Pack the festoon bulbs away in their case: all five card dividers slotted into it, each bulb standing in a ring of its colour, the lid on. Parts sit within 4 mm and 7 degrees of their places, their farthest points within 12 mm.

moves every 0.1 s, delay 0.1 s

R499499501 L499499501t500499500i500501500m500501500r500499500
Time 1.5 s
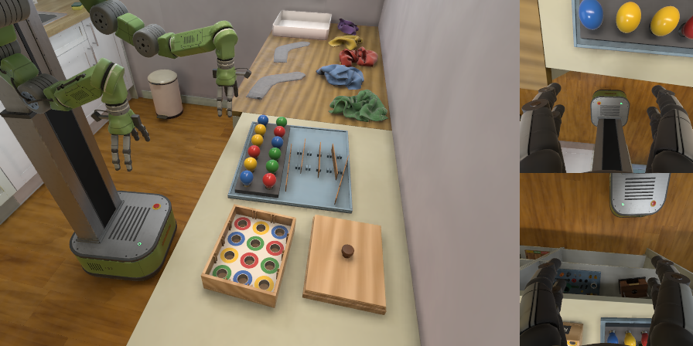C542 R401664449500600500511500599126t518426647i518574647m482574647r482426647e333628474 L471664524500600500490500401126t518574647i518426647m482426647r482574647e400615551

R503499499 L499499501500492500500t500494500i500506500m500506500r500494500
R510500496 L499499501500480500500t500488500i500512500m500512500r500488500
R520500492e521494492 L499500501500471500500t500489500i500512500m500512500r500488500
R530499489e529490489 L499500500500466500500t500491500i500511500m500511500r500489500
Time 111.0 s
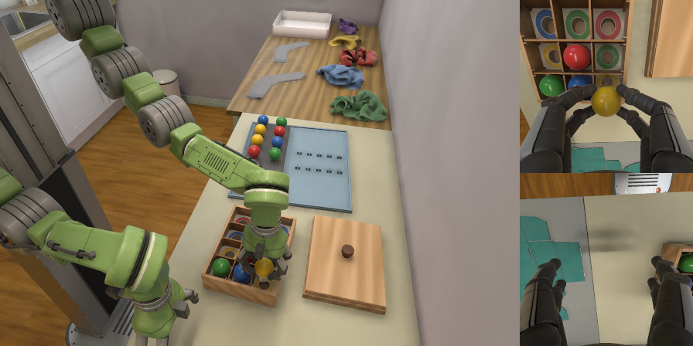C542 R460664311500600500523500597126t518426647i518574647m482574647r482426647e394623346 L504672352499600500596501472027t519521646i518479646m482478646r482522646e448606404

hold
L499499502
L499499503
hold
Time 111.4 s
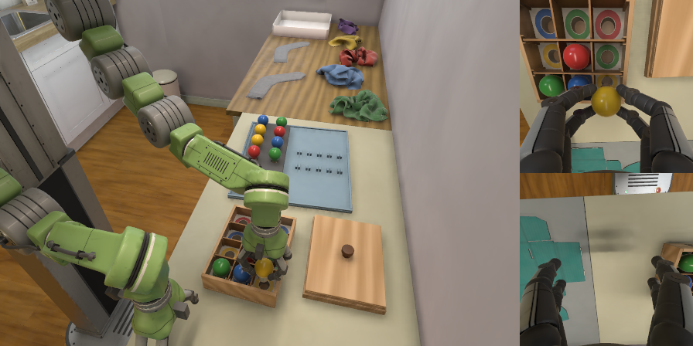C542 R460664311500600501523499597126t518426647i518574647m482574647r482426647e394623346 L504672352499600500596501472027t519521646i518479646m482478646r482522646e448606404

hold
hold
L499505501
L499513501
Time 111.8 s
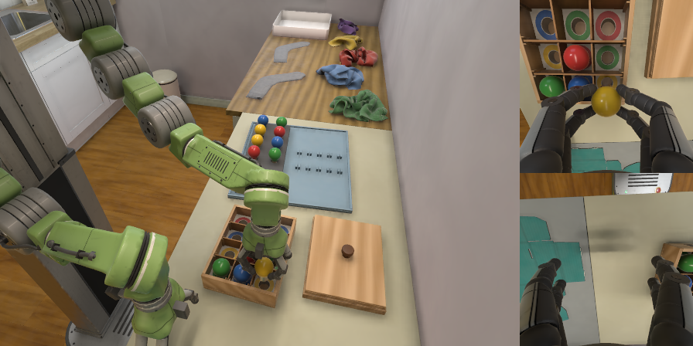C542 R460664311500600501523500597126t518426647i518574647m482574647r482426647e394623346 L504672352499600500596501472027t519521646i518479646m482478646r482522646e448607405

L499517502
L500516502
L500514502
L499511502t500494498i500508498m500509498r500491498
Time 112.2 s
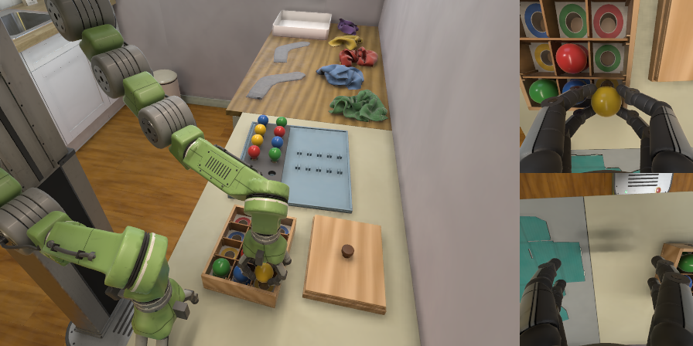C542 R460664311500600501523500597126t518426647i518574647m482574647r482426647e394623346 L504679352499600500596501472027t519521646i518479646m482478646r482522646e448606404

L498506502t500498499i500503499m500503499r500497499
Lt500501500i500499500m500499500r500501500
Lt500502500i500499500m500499500r500501500
Lt500502500i500498500m500498500r500502500
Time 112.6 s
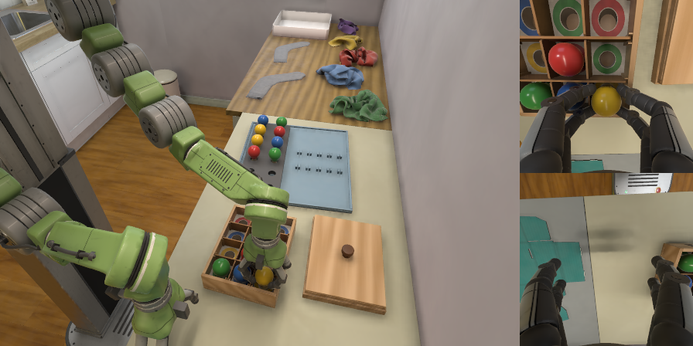C542 R460664311500600501523500597126t518426647i518574647m482574647r482426647e394623346 L504682352499600500596501472028t519522646i518478646m482478646r482523646e448606404

Lt500503500i500498500m500497500r500502500
Lt500506500i500495500m500494500r500504500
Lt499508501i500493501m500493501r500505500
Lt499509501i500492501m500492501r500503500
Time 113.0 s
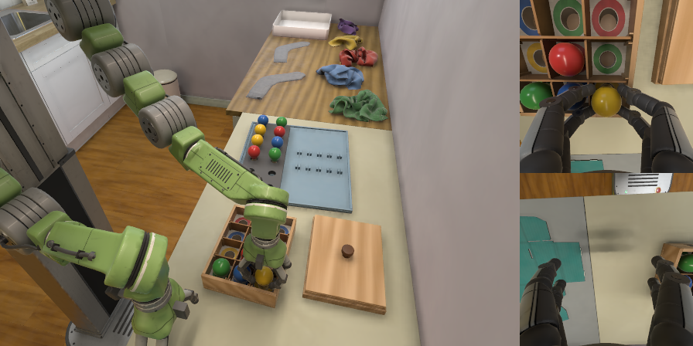C542 R460664311500600501523500597126t518426647i518574647m482574647r482426647e394623346 L504682352499600500596501472031t519523645i518476646m482476646r482526646e448606404

Lt499509502i500492501m500492501
L499500501t500510502i500492501m500491501
L499498501t500511502i500492501
L498497502i500493501m500494501
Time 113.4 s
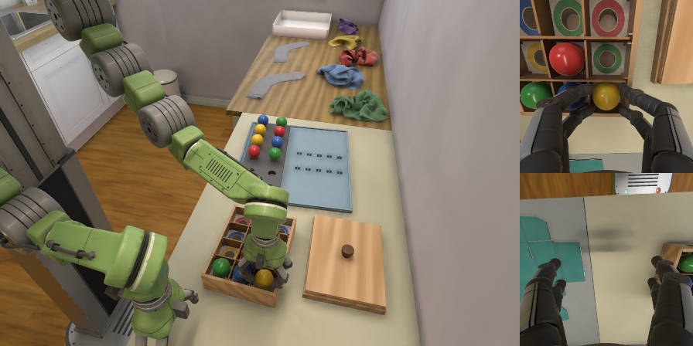C542 R459664311500600501523500597126t518426647i518574647m482574647r482426647e394623346 L505681352499600500596501472041t518529646i518472646m482471646r482528646e449606404

L499496502t500504501i500499501m500500501
Lt500498500i500503500m500504500
Lt500495500i500505500
Lt500495499
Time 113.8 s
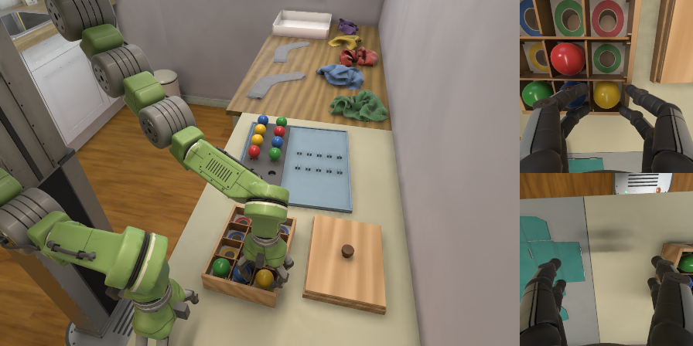C542 R460664311500600501523499597126t518426647i518574647m482574647r482426647e394623346 L504681352499600500596501472052t518535647i518467647m482468647r482528646e448606404

hold
Lt500498500m500501500
L499495503t500499500
L499488505
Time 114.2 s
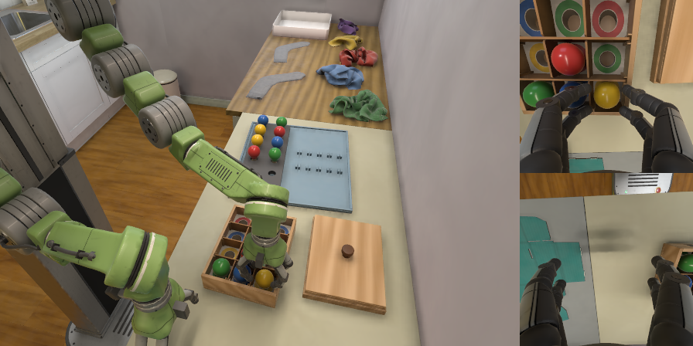C542 R460664311500600501523500597126t518426647i518574647m482574647r482426647e394623346 L504680352499600500596501472043t518530647i518471647m482470647r482528646e448606404

L500483515
L502482530
L503486545
L504494554
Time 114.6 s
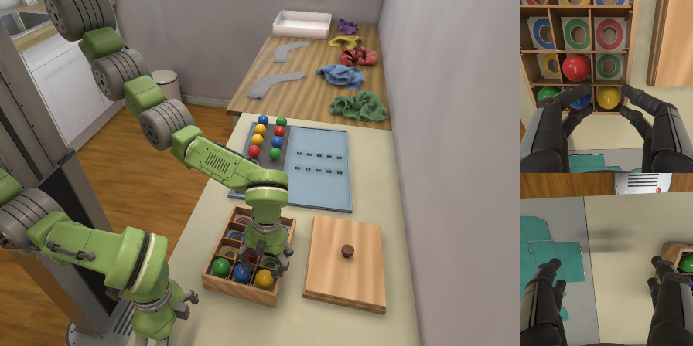C542 R460664311500600501523499597126t518426647i518574647m482574647r482426647e394623346 L505674358499600500596500472042t518529647i518471647m482471647r482528646e446612409

L504499558
L504501558
L505501558
L505501557
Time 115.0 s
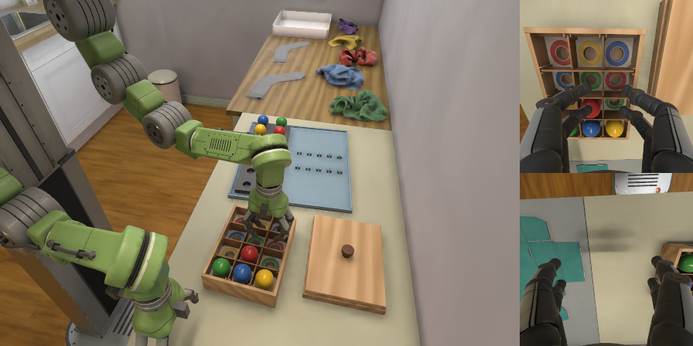C542 R460664311500600501523499597126t518426647i518574647m482574647r482426647e394623346 L507673382500600499596500472042t518529647i518471647m482471647r482528646e442621423

L504501557
L504501558
L505501558
L505501557
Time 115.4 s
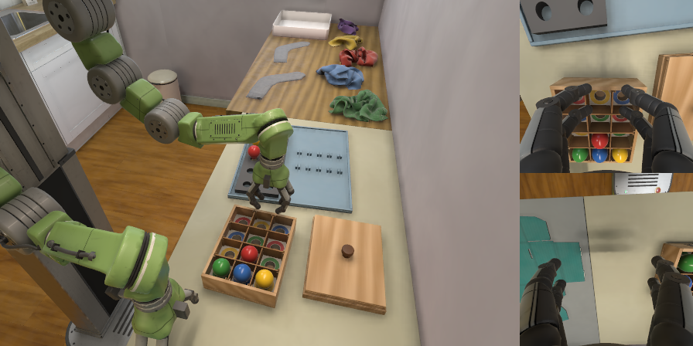C542 R460664311500600501523499597126t518426647i518574647m482574647r482426647e394623346 L509673406500600499596500472042t518529647i518471647m482471647r482528646e439626435

L504501557
L504501557
L505501556
L505501556
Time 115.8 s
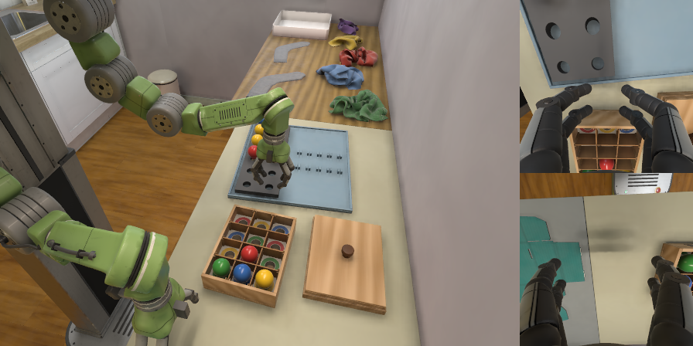C542 R460664312500600501523500597126t518426647i518574647m482574647r482426647e394623346 L511674431499600499596500472042t518529647i518471647m482471647r482528646e437627445

L504500556
L504500556
L504501553
L503501547
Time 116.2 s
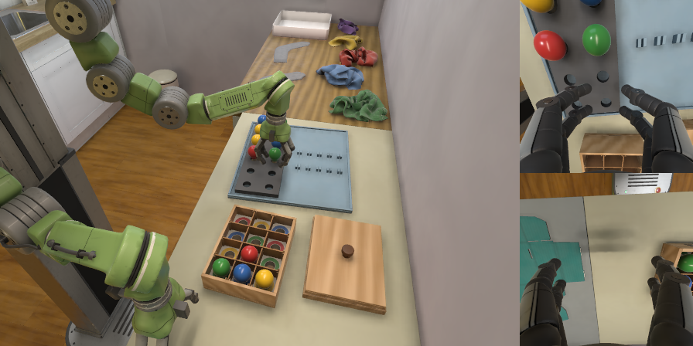C542 R460664312500600501523500597126t518426647i518574647m482574647r482426647e394623346 L513675456499600499596501472042t518529647i518471647m482471647r482528646e438627454

L502500537
L501499527
L501499516
L500499506
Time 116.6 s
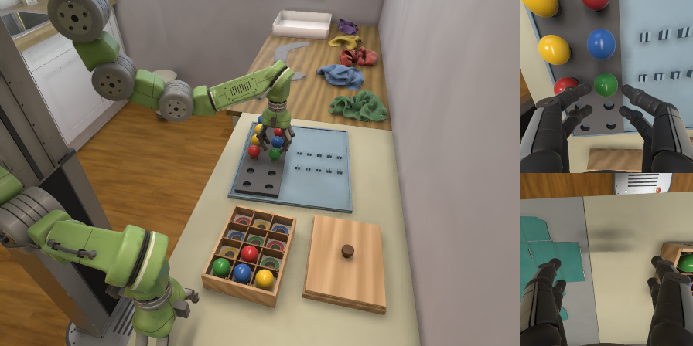C542 R460664312500600500523500597126t518426647i518574647m482574647r482426647e394623346 L514675473499600499596501471042t518529647i518471647m482471647r482528646e440625460

hold
hold
hold
hold
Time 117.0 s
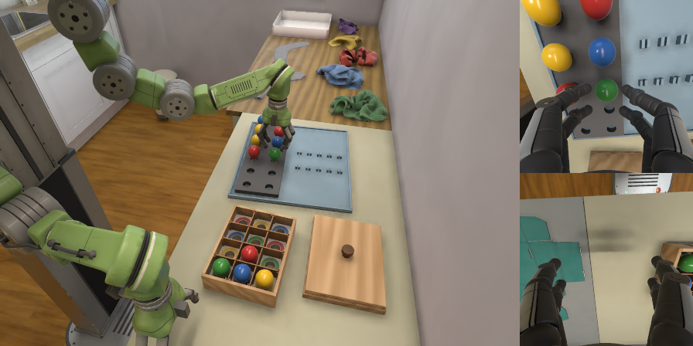C542 R460664312500600500523500597126t518426647i518574647m482574647r482426647e394623346 L515675474499600500596501472042t518529647i518471647m482471647r482528646e440625461

hold
L498499498
hold
hold
hold
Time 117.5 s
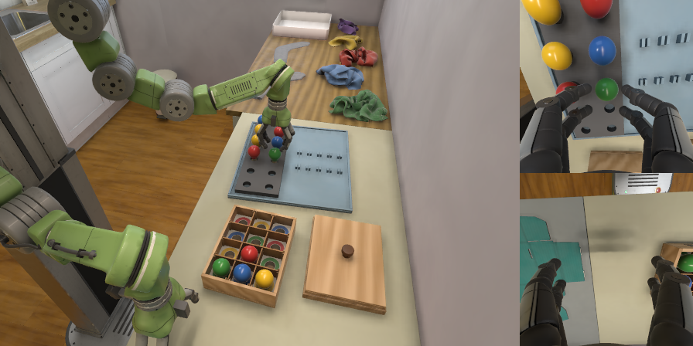C542 R460664312500600500523500597126t518426647i518574647m482574647r482426647e394623346 L515675474499600500596501472042t518529647i518471647m482471647r482528646e440625461

L499506501
L499512501
L499516501
L499517501
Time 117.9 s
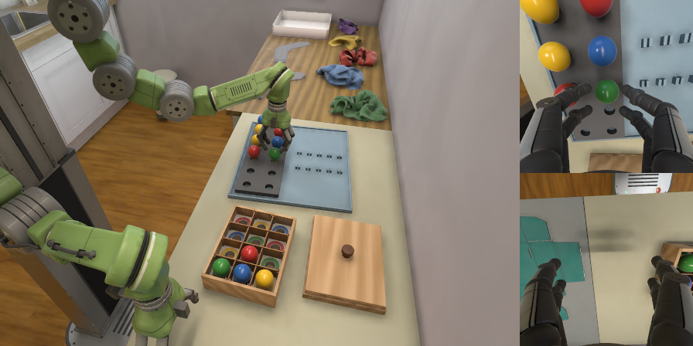C542 R460664312500600500523500597126t518426647i518574647m482574647r482426647e394623346 L515678474499600500596501472042t518529647i518471647m482471647r482528646e440626461

L499515501
L499511500t500497500i500503500m500503500r500498500
L499507500t500495500i500506500m500505500r500496500
Lt500495500m500505500r500496500
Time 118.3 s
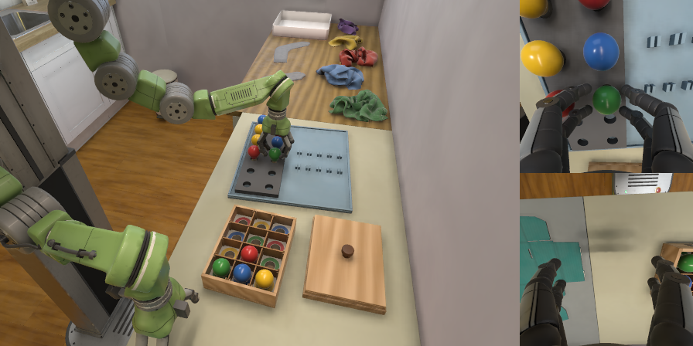C542 R460664312500600500523500597126t518426647i518574647m482574647r482426647e394623346 L515684474499600500596501472041t518528647i518471647m482471647r482528646e439628461

L499500500t500495500i500505500m500505500r500496500
Lt500499500i500502499m500501500r500499500
Lt500496499i500506498m500506498r500495499
Lt500494498i500510497m500510497r500491498
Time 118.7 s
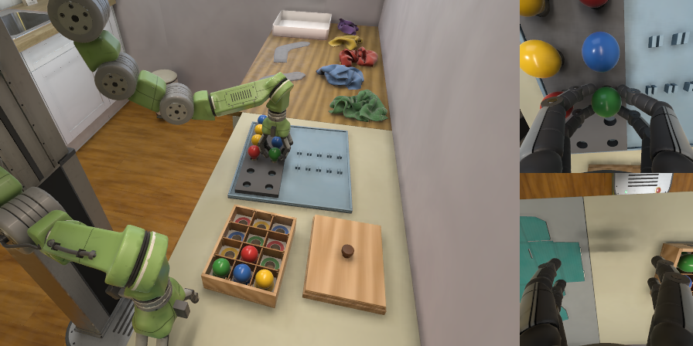C542 R460664312500600500523500597126t518426647i518574647m482574647r482426647e394623346 L515685474499600500596501472030t518523647i518477647m482476647r482525646e439628461

L499498500
L499495500t500493498m500509498r500490497
L499491500i500508498m500509498
L499485500r500490497
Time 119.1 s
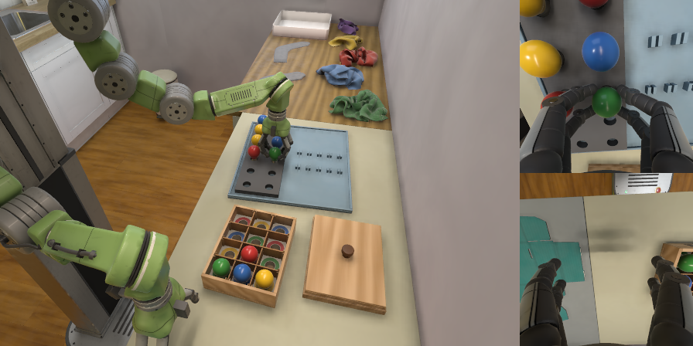C542 R460664312500600500523500597126t518426647i518574647m482574647r482426647e394623346 L515685474499600500596501472026t518522646i518479646m482478646r482523646e439628461

L499480499i500509497m500510497
L499473494r500490497
L498470485i500510497m500511497
L497476469t500493498r500489497
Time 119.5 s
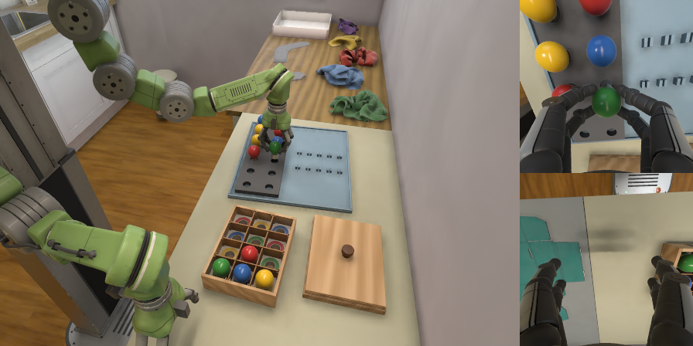C542 R460664312500600500523500597126t518426647i518574647m482574647r482426647e394623346 L515676473500600500596500472026t518521646i518479646m482478646r482523646e440626460

L496485455t500492497i500511496m500512496r500487496
L495493448
L495498446
L495500446i500511497
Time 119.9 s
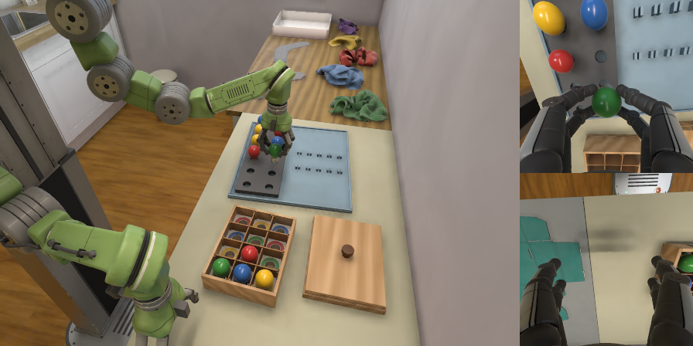C542 R460664312500600500523500597126t518426647i518574647m482574647r482426647e394623346 L514669456500600500596501472025t519521646i518480646m482478646r482523646e439624454

L495499446
L496499447
L496499447
L495499446
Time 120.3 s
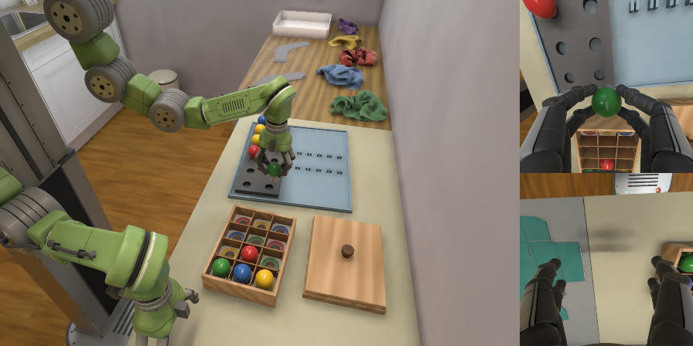C542 R460664312500600500523500597126t518426647i518574647m482574647r482426647e394623346 L512669432499600501596501472025t519521646i518480646m482478646r482523646e439625445

L495500446
L495499447
L496499447
L495499447
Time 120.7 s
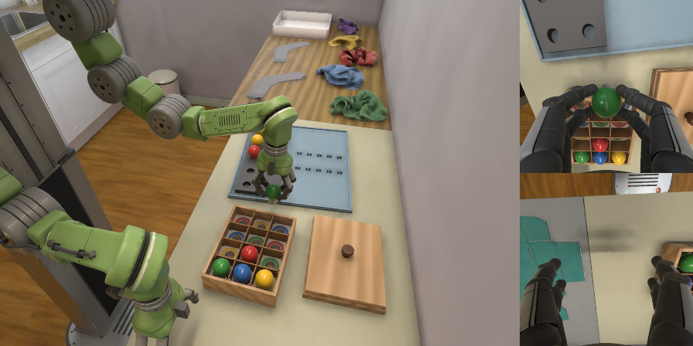C542 R460664311500600500523500597126t518426647i518574647m482574647r482426647e394623346 L511669409499600501596501472025t519521646i518480646m482478646r482523646e441623435

L495499447
L495499447
L496499448
L496500454
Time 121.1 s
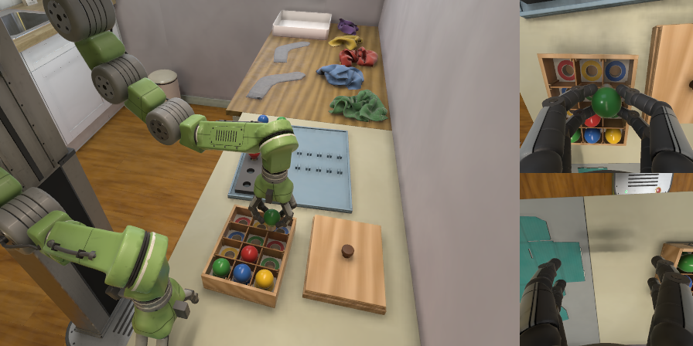C542 R460664311500600500523500597126t518426647i518574647m482574647r482426647e394623346 L509670385499600501596501472025t519521646i518480646m482478646r482523646e444619423

L496501461
L497503473
L498505484
L499503494
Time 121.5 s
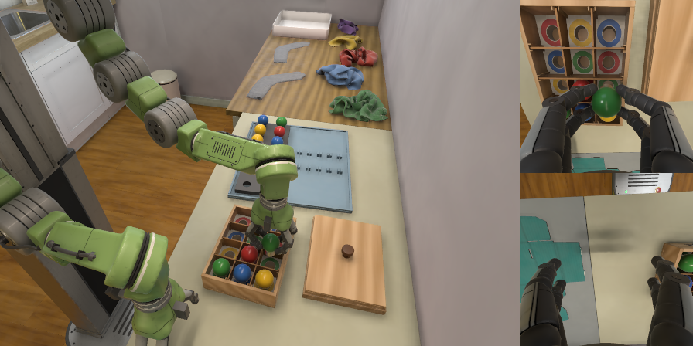C542 R460664311500600500523500597126t518426647i518574647m482574647r482426647e394623346 L508671367499600501596501472025t519521646i518480646m482478646r482523646e447613413

hold
hold
hold
hold
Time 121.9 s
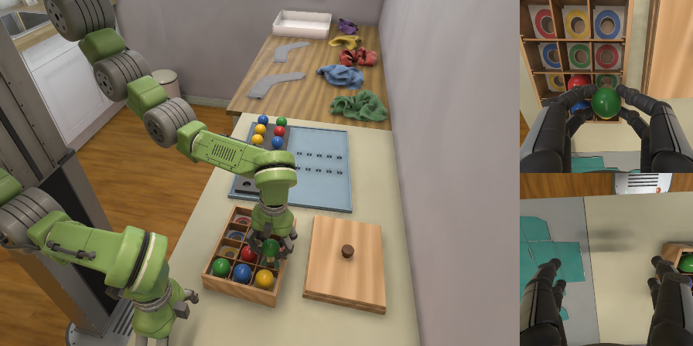C542 R460664311500600500523500597126t518426647i518574647m482574647r482426647e394623346 L508672365499600500596501472025t519521646i518480646m482478646r482523646e448612412

hold
L499500502
L499500503
hold
hold
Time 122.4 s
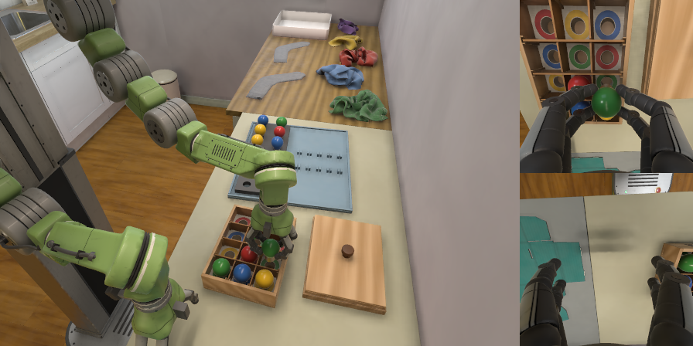C542 R460664311500600501523499597126t518426647i518574647m482574647r482426647e394623346 L508672365499600500596501472025t519521646i518480646m482478646r482523646e447613413

hold
L499505501
L499513502
L499517502
L499517502
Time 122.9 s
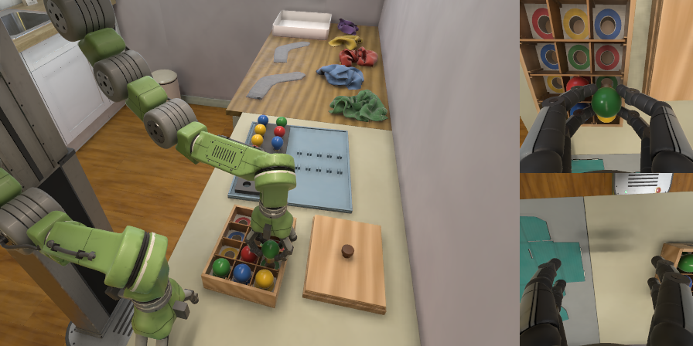C542 R460664311500600501523500597126t518426647i518574647m482574647r482426647e394623346 L508675366499600500596501472025t519521646i518480646m482478646r482523646e447613413

L499514501
L499511501t500494498i501508498m501509497r501490497
L499505501t500498499i500503499m500503499r500497499
Lt500501500i500499500m500499500r500501500
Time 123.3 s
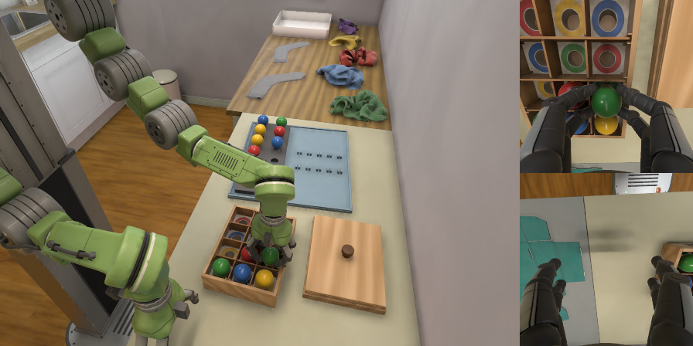C542 R460664311500600501523500597126t518426647i518574647m482574647r482426647e394623346 L508681366499600500596501472026t519521646i518479646m482478646r482523646e448614413

Lt500501500i500499500m500499500
Lt500502500i500499500m500498500r500502500
Lt500503500i500498500m500498500r500503500
Lt500506500i500494500m500495500r500505500
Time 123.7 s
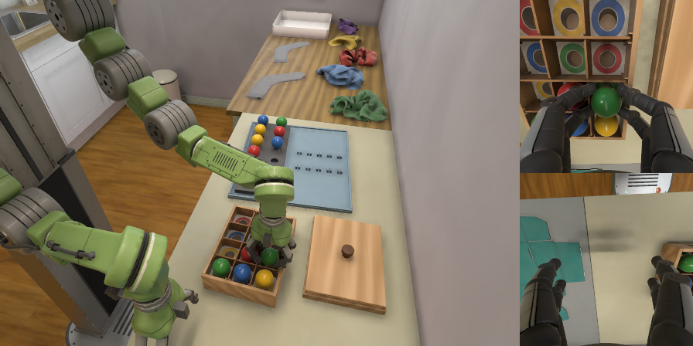C542 R460664311500600501523500597126t518426647i518574647m482574647r482426647e394623346 L508682366499600500596501472029t519522646i518477646m482476646r482524646e447614413

Lt500507501i500493500m500494501r500507501
Lt500508501i500493500m500493501r500507501
Lt499509502i500493501r500508502
Lt499507502m500494501
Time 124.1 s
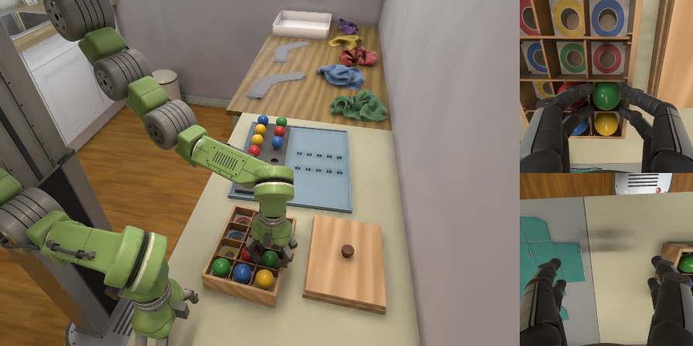C542 R459664311500600501523500597126t518426647i518574647m482574647r482426647e394623346 L508681366499600500596501472040t519528646i518472646m482473646r482527646e447614413

L498499502t500502501m500494501r500507501
L498497502i500499500m500498500r500502500
L499497502t500495499i500506499m500507499r500494499
Lt500491497i500512497m500513497r500486497
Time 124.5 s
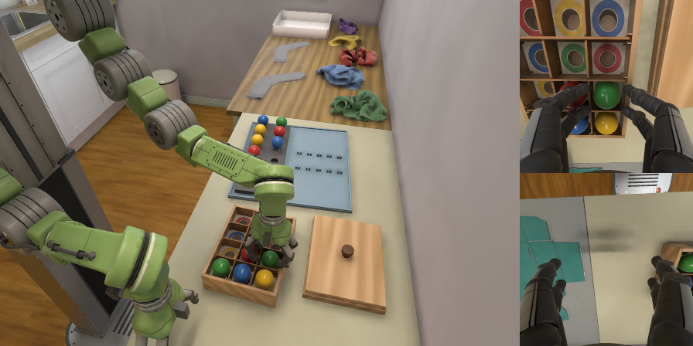C542 R460664311500600501523500597126t518426647i518574647m482574647r482426647e394623346 L508681366499600500596501472047t518532647i518469647m482468647r482532647e447614413

Lt500489497i500515496m500516496r500484496
Lt500501501i500498501m500497501r500503501
L499498501t500505502m500492502r500508502
L499492503
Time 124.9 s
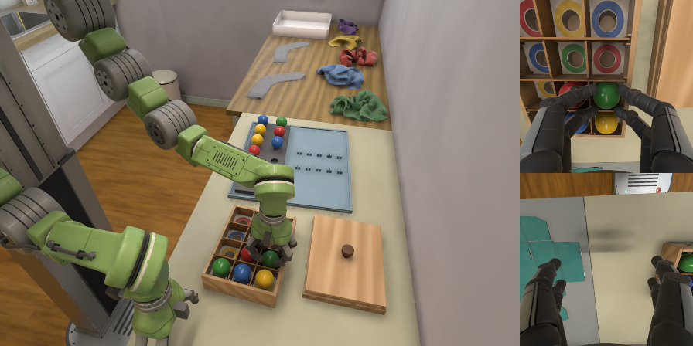C542 R460664311500600501523500597126t518426647i518574647m482574647r482426647e394623346 L508680366499600500596501472032t518525646i518478645m482478645r482522645e447614413

L499486507
L497482519
L495483533i500499500
L495489545
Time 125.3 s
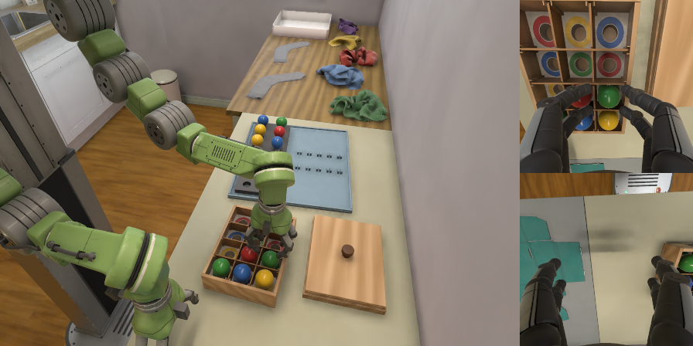C542 R460664311500600501523499597126t518426647i518574647m482574647r482426647e394623346 L508675371500600500596500472041t518529647i518472647m482471646r482529646e446616415

L494496551
L494500554
L494501554
L494501554
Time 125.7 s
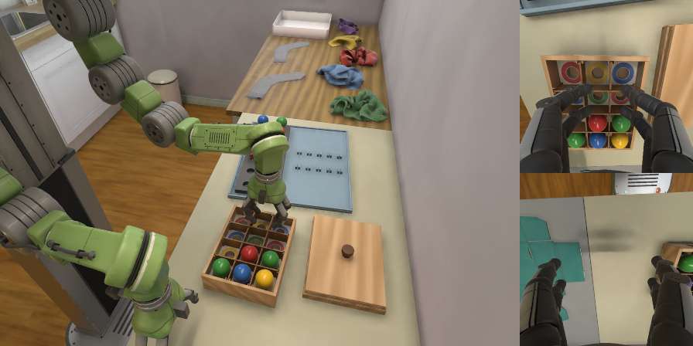C542 R460664312500600501523499597126t518426647i518574647m482574647r482426647e394623346 L506673392500600499596500472042t518529647i518471647m482471646r482529646e440624428

L494501554
L494501554
L494501553
L494502554
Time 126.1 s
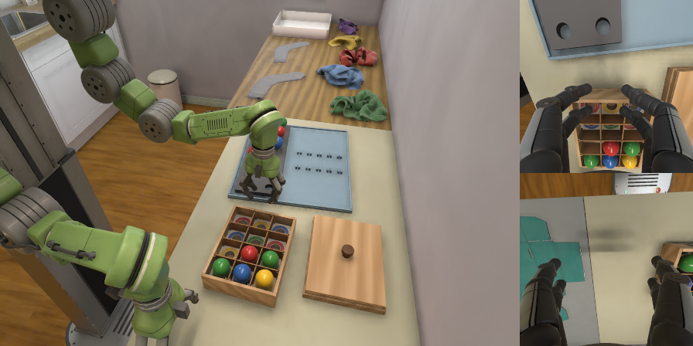C542 R460664311500600501523499597126t518426647i518574647m482574647r482426647e394623346 L503673415500600499596500472042t518529647i518471647m482471646r482529646e433629439

L494501554
L494501553
L494501552
L494501553
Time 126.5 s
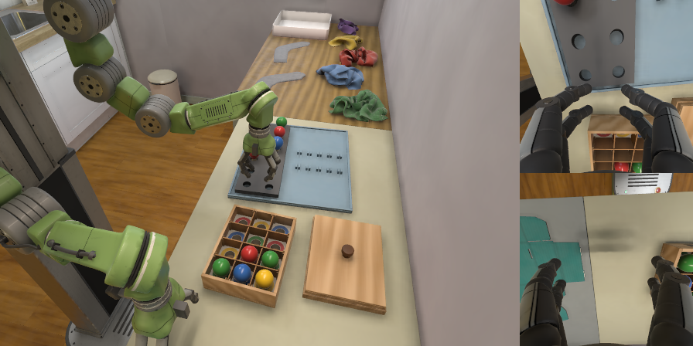C542 R460664312500600501523500597126t518426647i518574647m482574647r482426647e394623346 L501674438499600499596500471042t518529647i518471647m482471646r482529646e427630448

L494501553
L494501552
L494500551
L494501545
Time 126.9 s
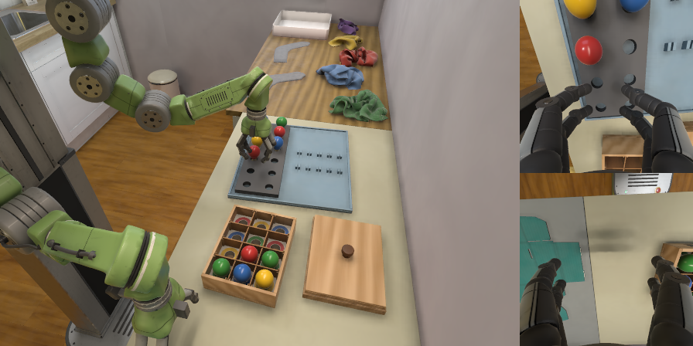C542 R460664312500600501523500597126t518426647i518574647m482574647r482426647e394623346 L498674461499600499596500472042t518529647i518471647m482471646r482529646e424631454

L495501538
L497499528
L498499519
L498500510
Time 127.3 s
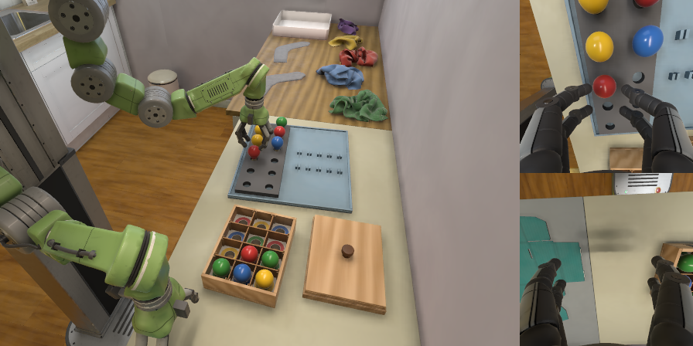C542 R460664312500600500523500597126t518426647i518574647m482574647r482426647e394623346 L497675476499600499596500471042t518529647i518471647m482471646r482529646e424630459

hold
L499499499
hold
hold
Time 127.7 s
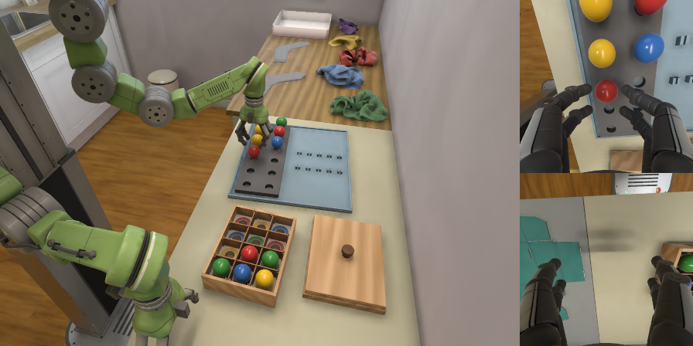C542 R460664312500600500523500597126t518426647i518574647m482574647r482426647e394623346 L496675478499600500596501472042t518529647i518471647m482471646r482529646e424630460

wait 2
L499500499
hold
L499499499
hold
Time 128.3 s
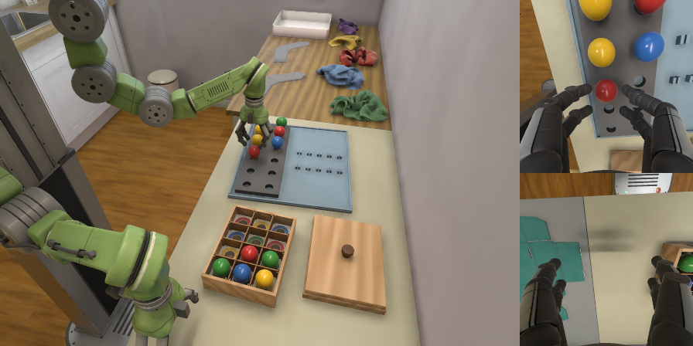C542 R460664312500600500523500597126t518426647i518574647m482574647r482426647e394623346 L496675477499600500596501472042t518529647i518471647m482471646r482529646e424630460

hold
L498505500
L498512500
L498516500
L498517500
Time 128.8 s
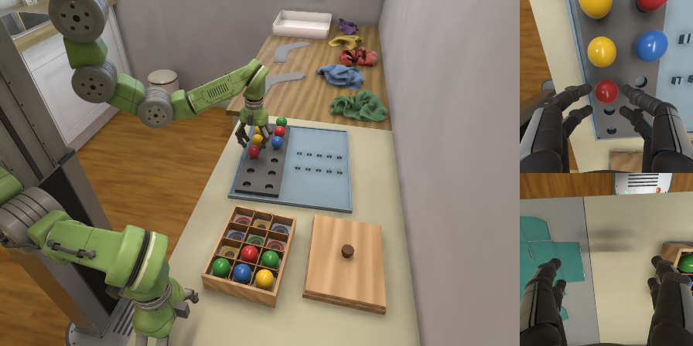C542 R460664312500600500523500597126t518426647i518574647m482574647r482426647e394623346 L496678477499600500596501472042t518529647i518471647m482471646r482529646e423631459

L499515500
L499512501t500497500i500503500m500503500r500498500
L499507500t500494500i500505500m500505500r500496500
Li500505500r500496500
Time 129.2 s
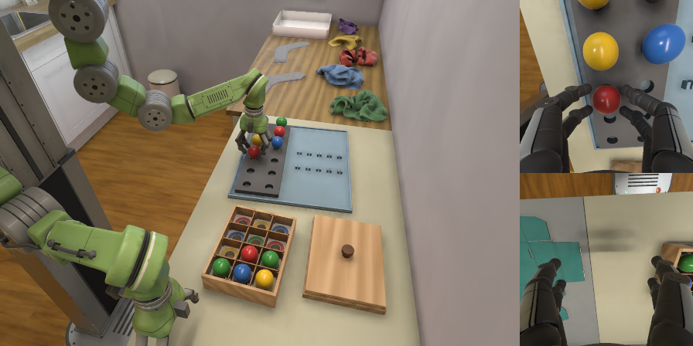C542 R460664312500600500523500597126t518426647i518574647m482574647r482426647e394623346 L496684477499600500596501472041t518528647i518471647m482472646r482529646e422633459

L499500500t500495500i500505500m500505500r500496500
Lr500496500
Lt500496499i500505499m500505499r500496499
Lt500493497i500509497m500509497r500491497
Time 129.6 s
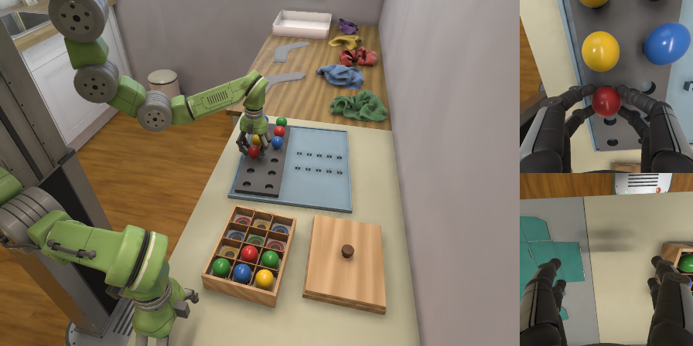C542 R460664312500600500523500597126t518426647i518574647m482574647r482426647e394623346 L496685477499600500596501472030t518523647i518477647m482476647r482524646e422634459

L499499500t500491497i500512496m500512496r500489497
L499496500i500511496r500490497
L499491500m500512496r500490497
L499485500
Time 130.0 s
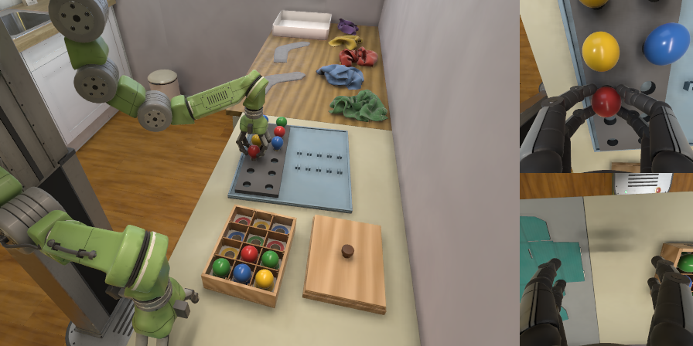C542 R460664312500600500523500597126t518426647i518574647m482574647r482426647e394623346 L496685477499600500596501472026t519521646i518479646m482478646r482522646e422633459

L499479499
L500473493t500492497
L502470485
L504476469
